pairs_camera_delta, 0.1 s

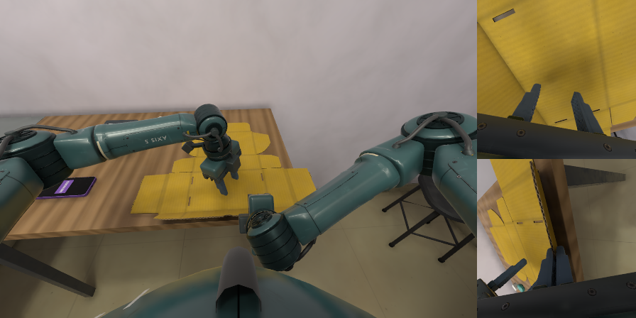R 43 136 482, -3 9 100, 5 100 -9, 3. L -26 69 548, 16 70 70, 49 -67 56, 50. Base. Head 0 44. Camera 476, 0 -72 -69

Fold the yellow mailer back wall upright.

R: position x=+0 y=-11 z=+3 rotation rx=-14.0 ry=+1.1 rz=-0.4 grip=-3 | L: position x=-40 y=-32 z=-1 rotation rx=+2.5 ry=+8.9 rz=+3.7 | base forward=+0 left=+0 turn_left=+0.0
